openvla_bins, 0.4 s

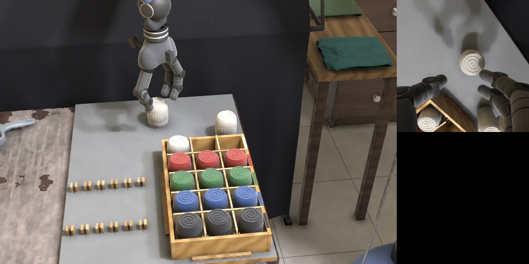R -102 -90 1497, 0 79 62, 62 -48 62, 56, tips 0 -40 176, 15 39 178, -15 39 178. Camera 972, -1 -79 -61

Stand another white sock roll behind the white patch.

121 116 146 128 128 129 95 128 128 128 128 128 128 128 128 128
